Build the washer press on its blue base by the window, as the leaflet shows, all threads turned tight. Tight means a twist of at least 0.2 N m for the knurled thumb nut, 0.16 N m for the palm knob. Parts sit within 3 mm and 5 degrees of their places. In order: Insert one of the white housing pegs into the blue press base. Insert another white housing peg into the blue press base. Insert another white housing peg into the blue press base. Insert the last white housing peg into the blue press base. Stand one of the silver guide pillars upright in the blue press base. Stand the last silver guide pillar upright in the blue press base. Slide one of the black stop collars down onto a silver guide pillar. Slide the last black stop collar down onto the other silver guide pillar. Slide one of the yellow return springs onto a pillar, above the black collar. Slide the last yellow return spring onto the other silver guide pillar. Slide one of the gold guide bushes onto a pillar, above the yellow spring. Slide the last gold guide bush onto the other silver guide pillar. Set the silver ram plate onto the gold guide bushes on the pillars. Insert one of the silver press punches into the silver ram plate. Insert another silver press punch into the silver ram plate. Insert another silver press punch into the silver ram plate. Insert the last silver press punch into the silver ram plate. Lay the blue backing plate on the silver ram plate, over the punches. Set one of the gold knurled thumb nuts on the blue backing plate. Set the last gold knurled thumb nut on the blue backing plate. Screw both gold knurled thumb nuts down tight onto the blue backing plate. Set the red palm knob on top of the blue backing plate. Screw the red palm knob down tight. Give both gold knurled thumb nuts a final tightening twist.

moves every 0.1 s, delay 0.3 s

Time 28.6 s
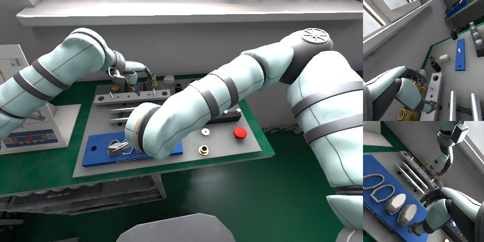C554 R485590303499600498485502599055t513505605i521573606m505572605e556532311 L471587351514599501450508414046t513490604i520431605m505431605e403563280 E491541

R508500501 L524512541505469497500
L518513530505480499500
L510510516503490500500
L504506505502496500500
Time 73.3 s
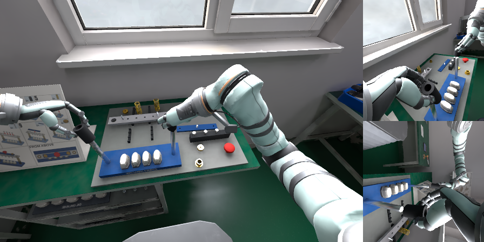C548 R495577319474579556409500459022t512521604i520557605m505556605e575593300 L432577310548586482465500406020t514479604i520445606m505449605e367541232 E491541

R502502500495501498500 L500500500506500511500
R502504500494500498500 L501502500508501514500
R502505501494500498500 L501503499508501514500
R502506501 L501504499505500509500
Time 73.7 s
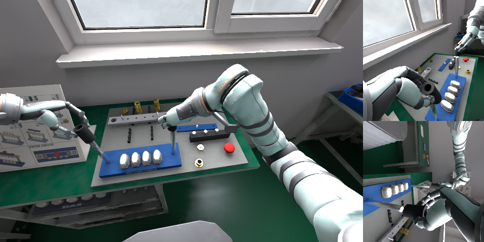C548 R495577319475580555409500459022t513521604i520557605m504556605e575593301 L432577310545588483465500406020t514479604i520445606m505449605e367540232 E491541

R502505499 L501504499502500503500t501486497m500501500
R501504498 L501504499
R500503499500500500500 L501504499
R501502499
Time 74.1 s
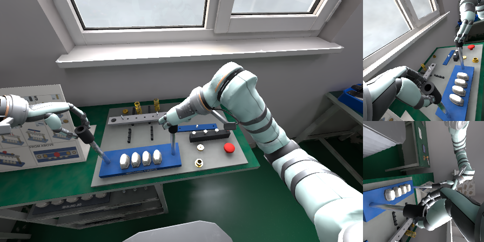C548 R495580320478585548409499459022t513521604i520557605m504556605e576592301 L432579311528596493464503407020t514479604i520445606m505449605e367539233 E491541

hold
hold
R501498499
hold
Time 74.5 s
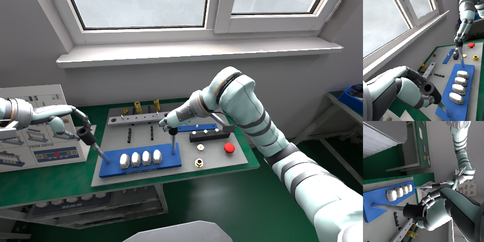C548 R495582320478585548409499459022t513521604i520557605m504555605e577594300 L432582311528596493464504407020t513479605i520445606m505449605e367540233 E491541

hold
R501509499e497511492 L500509499
R501522499e497522483 L501522499
R501534499e498529475 L501534499
R501543499e498533467 L501543499
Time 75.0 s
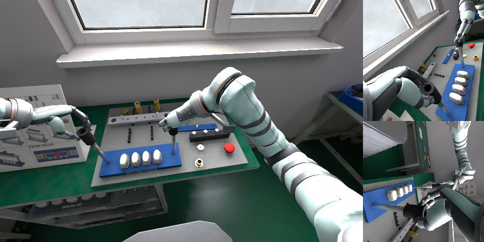C548 R495583320478585548409499459022t513521604i520557605m504555605e576594300 L432582311528596493464504407020t513479605i520445606m505449605e367540233 E491541

R501547499e497533463 L501546499
R501547499e497529463 L501546499
R501542498e497522467 L501542498
R501535499e497516473 L501535499
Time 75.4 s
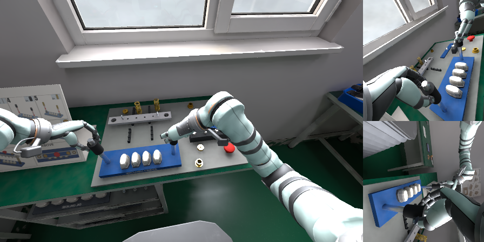C548 R495600320478585548409499459022t513521604i520557605m504555605e576606289 L432599311528596493464504407020t513479605i520445606m505449605e367547234 E491541

R501521499e498509483 L501521499
R501508499 L501508499
L501501499t503486496
R501499499 L501499499
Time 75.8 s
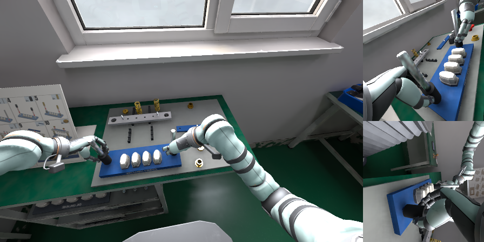C548 R495618320478585548409499459022t513521604i520557605m504555605e574616274 L432617311528596493464504407020t513479605i520445606m505449605e367558235 E491541

hold
hold
hold
Rt500507499i500496499m500498499 Lt502493499i499507499m500501500
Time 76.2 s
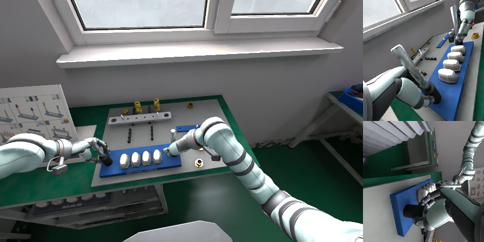C548 R495619320478585548409499459022t513521604i520557605m504555605e574617272 L432618311528596493464504407020t513479604i520445606m505449605e368560235 E491541

R502498499t499500500i500499500m500499500 L501497499t500499500i500501500m500501500
R502497498t500499500i500501500m500501500 L500496499t500501500i500499500m500499500
R502496498t501499500i500502500m500502500 L500496500t500501500i500499500m500498500
R503492496t501498500i500502500m500502500 L499492500t500502500i500498500m500497500
R504487493t500498500i500503500m500503500 L498485500t500503500i499497500m500497500
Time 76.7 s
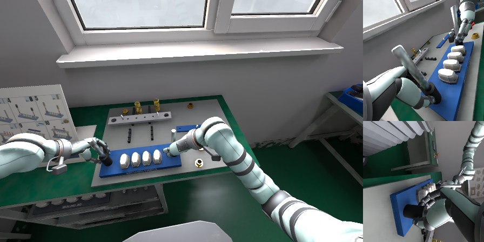C548 R495619320478585548409499459024t512520605i520557605m504556606e574617272 L432618311528596493464504407022t513480605i521443607m505448605e368560235 E491541

R506481489t500493500i500508500m500509500 L494476500t500507500i499491499m500489500
R507476486i500506500m501509499 L491469502t500508500i500491499m500488500
R506481489i500504500m501506500e504495508 L486464508500498501500t500504500i500494499
R503490494m501501500 L482462515500497501500
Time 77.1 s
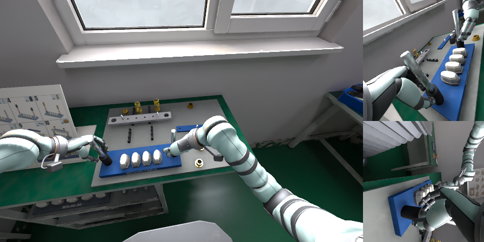C548 R496615318478585548409499459030t513518605i520560605m504560606e576616273 L430614311528596493464504407028t513483605i520440607m505445605e367557235 E491541

R501495497i500501500 L482462526500497501500
R501498499 L484463538500496502500i500501500
L491469549500495502500
L498476556500495502500
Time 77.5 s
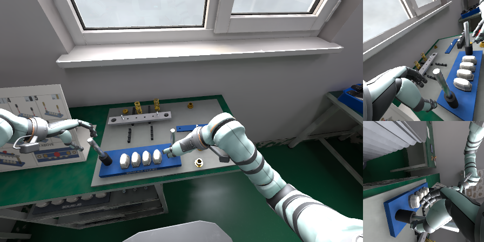C548 R498609314478585549409499459041t512512605i520566605m505567606e578614276 L423598317527596494466503406042t513488605i520433606m506434605e367548234 E491541

L506485559500495502500
L513493559500495502500
L519500558501495502500
L523507557501495503500
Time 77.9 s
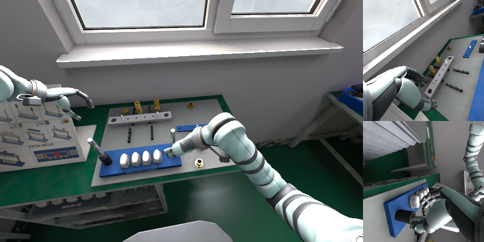C548 R498609314478585548409499459042t512512605i520566605m506566606e578614276 L419586339526596494473502404042t513488605i520434606m505434605e371550249 E491541

L528516552501494503500
L532524546501494503500
L535531537501495503500
L536536527501496502500
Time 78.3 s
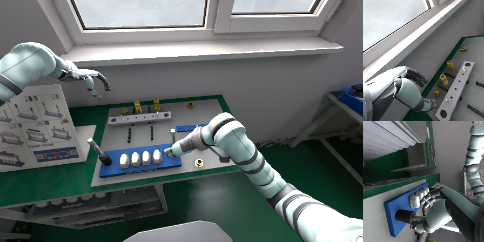C548 R498609314478585548409499459042t512512605i520566605m506566606e578614276 L427588365524597495479500402042t513488605i520434606m505434605e385554273 E491541

L531535514501497502500
L525530505501497501500
L516520500
L508510498
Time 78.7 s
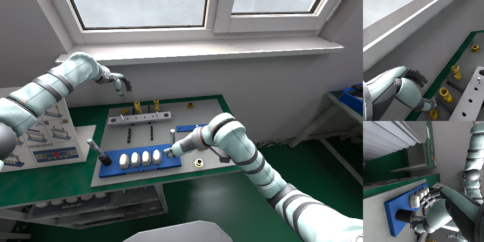C548 R498609313478585548409499459042t512512605i520566605m506566606e578614276 L442602380522598496485499401042t513488605i520434606m505434605e404560287 E491541

hold
hold
hold
hold
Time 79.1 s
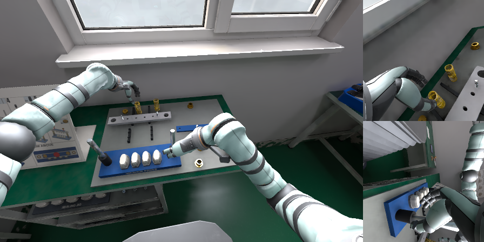C548 R498609313478585548409499459042t512512605i520566605m506566606e578614276 L448610381521598497487499401042t513488605i520434606m505434605e410564289 E491541

hold
hold
hold
L499498498
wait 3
R500498499e509492507
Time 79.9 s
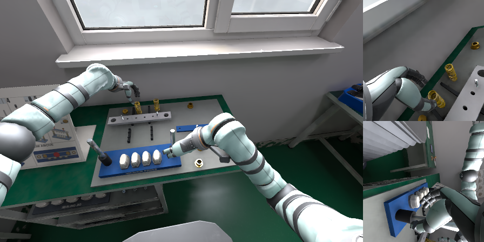C548 R498609313478585548409499459042t512512605i520566605m506566606e578614276 L447610380521598497488500401042t513488605i520434606m505434605e410564289 E491541

Re524479518
Re533468525
Re533462527
Re528458526
Re524456524
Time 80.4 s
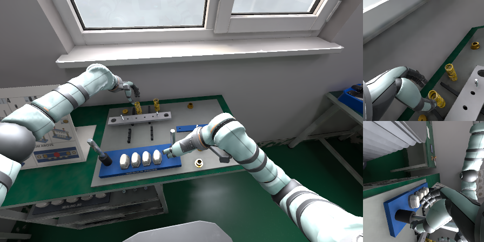C548 R498609314478585549409500459042t512512605i520566605m506566606e583610280 L447610381521598497487500401042t513488605i520434606m505434605e410564289 E491541

Re519456522
Re511470514
hold
hold
